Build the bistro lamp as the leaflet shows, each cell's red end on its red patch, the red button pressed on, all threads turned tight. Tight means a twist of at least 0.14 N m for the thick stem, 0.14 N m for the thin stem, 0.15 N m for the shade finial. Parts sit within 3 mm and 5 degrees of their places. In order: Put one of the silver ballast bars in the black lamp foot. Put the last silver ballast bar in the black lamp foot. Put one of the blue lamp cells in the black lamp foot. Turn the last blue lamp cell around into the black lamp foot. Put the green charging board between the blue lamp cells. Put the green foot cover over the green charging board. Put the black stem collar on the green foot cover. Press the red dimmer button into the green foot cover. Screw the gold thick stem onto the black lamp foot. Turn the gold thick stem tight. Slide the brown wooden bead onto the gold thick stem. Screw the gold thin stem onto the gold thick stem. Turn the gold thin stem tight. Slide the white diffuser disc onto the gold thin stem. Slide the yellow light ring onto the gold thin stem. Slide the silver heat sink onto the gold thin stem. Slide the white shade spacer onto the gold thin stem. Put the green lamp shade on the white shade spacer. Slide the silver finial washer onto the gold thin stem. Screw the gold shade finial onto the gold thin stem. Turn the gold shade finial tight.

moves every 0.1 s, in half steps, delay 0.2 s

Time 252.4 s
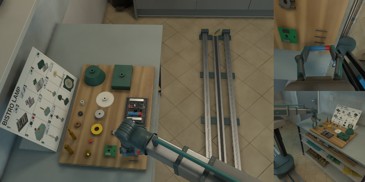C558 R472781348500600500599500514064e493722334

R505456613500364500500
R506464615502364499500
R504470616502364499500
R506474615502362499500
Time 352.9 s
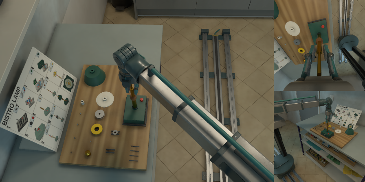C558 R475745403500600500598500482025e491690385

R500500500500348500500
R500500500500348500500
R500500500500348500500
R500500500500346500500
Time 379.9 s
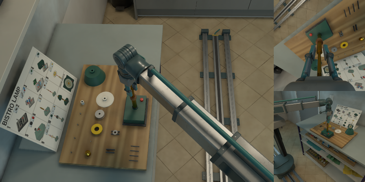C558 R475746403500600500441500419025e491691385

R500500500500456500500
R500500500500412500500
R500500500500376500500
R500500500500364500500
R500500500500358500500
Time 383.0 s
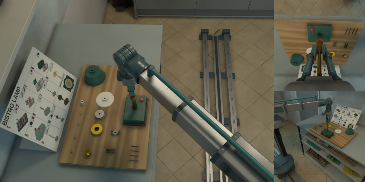C558 R475746403500600500486500401016e491691385

hold
hold
hold
hold
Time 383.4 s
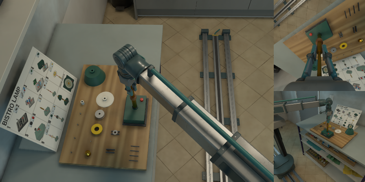C558 R475746403500600500443500418016e491691385

hold
R500500500500502500512
hold
hold
hold
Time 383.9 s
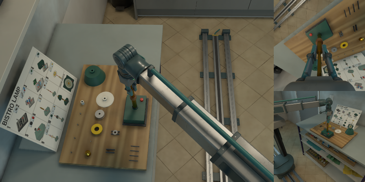C558 R475746403500600500441500419016e491691385

hold
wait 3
R500472500500480500500
R500440500500456500500
R500396500500422500500
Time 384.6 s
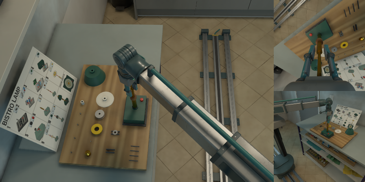C558 R475746403500600500441500420028e491691385

R497366502500394500506
R482358510500382500500
R464374518500378500500
R437430531500378500500
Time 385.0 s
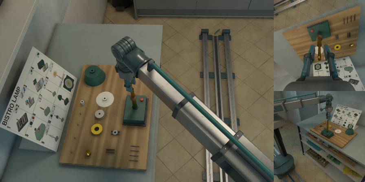C558 R475733404500600500471500404028e491680385

R413492543500374500500
R400554549500368500500
R400594549500360500500
R407618545500356500500
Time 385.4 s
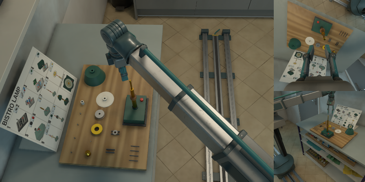C558 R467718407500600500537500407034e483667389

R415630542500354500500
R421638537500354500500
R427646535500352500500
R434654531500352500500
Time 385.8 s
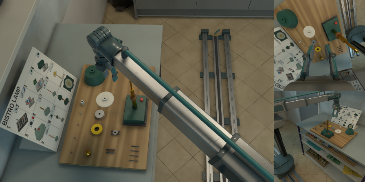C558 R452735415500600500591500459034e469681397

R443650527500360500500
R461612517500396500500
R478564510
hold
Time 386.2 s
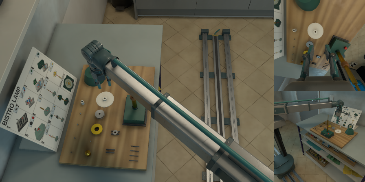C558 R441758420501600500593500536034e458702403

hold
hold
hold
R492552506500458500500
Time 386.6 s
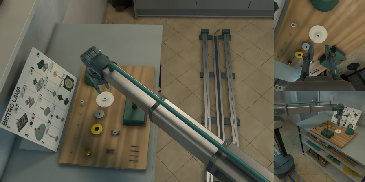C558 R438766422501600500581500559034e456709404

R484600509500424500500
R482624510500418500500
R487610506500440500500
R495570503500466500500
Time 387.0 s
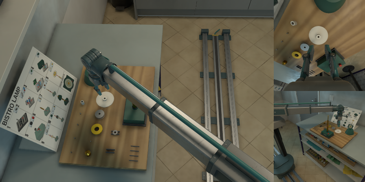C558 R437772422500600500570500571034e455714405

R500536500
R500514500
hold
hold
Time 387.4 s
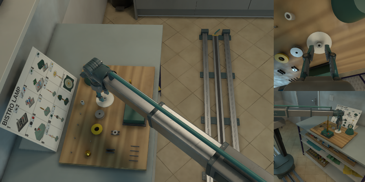C558 R436786423501600500549500587034e453727406

hold
R500514500
R500526500
R500530500
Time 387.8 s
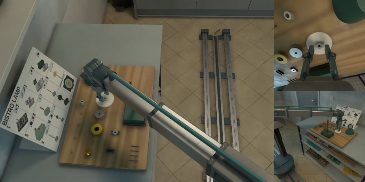C558 R436787423501600500548500588034e453727405

R500522500
R500512500
hold
R500502500500500500476
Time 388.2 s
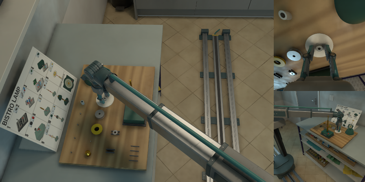C558 R436791423501600500548500588034e453731405

hold
hold
hold
hold
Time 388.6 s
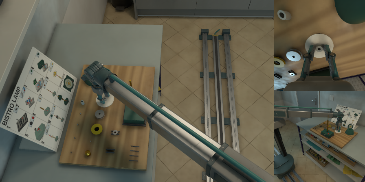C558 R436791423501600500548500588028e453731405

hold
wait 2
R500492500
R500478500
R500446500
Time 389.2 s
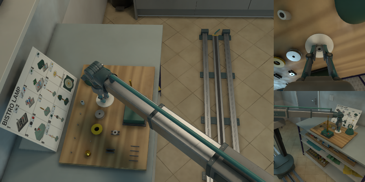C558 R436791423501600500548500588019e453731405

R500412500
R503380498
R509360496
R518348490
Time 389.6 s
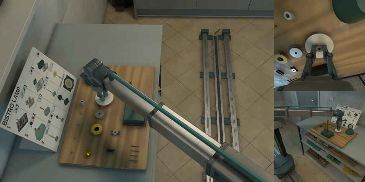C558 R436785423500600500548500588019e453725405

R527346486
R538348481
R547352477
R560356471
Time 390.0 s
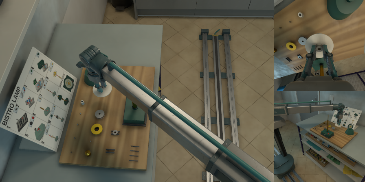C558 R438762422500600500548500588019e455705404

R569362467
R581370459
R592380454
R603394449
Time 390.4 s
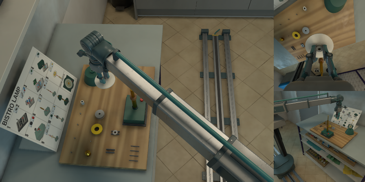C558 R446739418500600500548500588019e464685400

R612410445
R609438447
R598468452
R567504466
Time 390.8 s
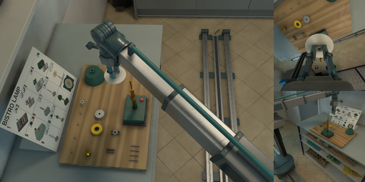C558 R462721410500600500548500588019e478669392

R538526481
R515528494
R504520499
hold
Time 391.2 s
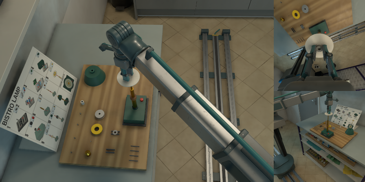C558 R474718404500600500548500588019e490667385

hold
hold
hold
R500502500
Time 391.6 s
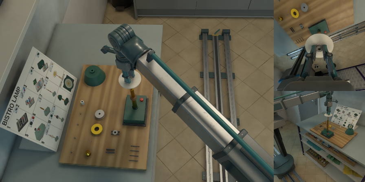C558 R475721404501600500548500588019e491669385

R502504499
R502508499
R502510499
R500512500
R500512500
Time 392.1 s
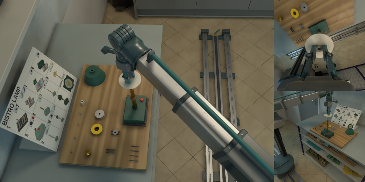C558 R475721403501600500548500588019e491670385

R500512500
R500512500
R500512500
R500512500
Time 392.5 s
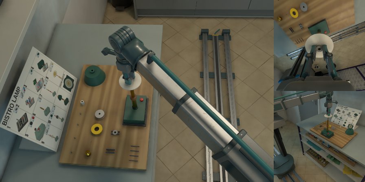C558 R475723403501600500548500588019e491672385

R500510500
hold
hold
hold
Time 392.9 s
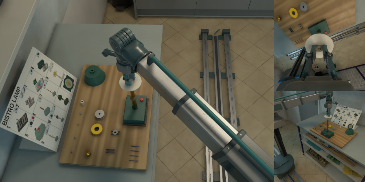C558 R475725403501600500548500588019e491673385

hold
R500516500
R500532500
R500550500
R500558500
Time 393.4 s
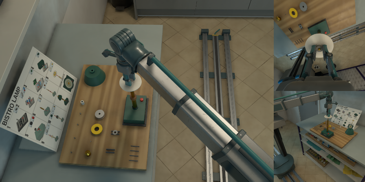C558 R475726403501600500548500588019e491674385

R500558500
R500552500
R500536500
R500522500501500502512
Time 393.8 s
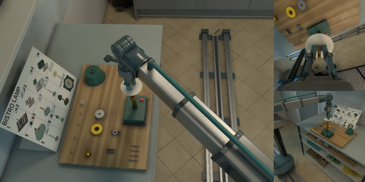C558 R475735403501600500548500588019e491681385

hold
hold
hold
hold
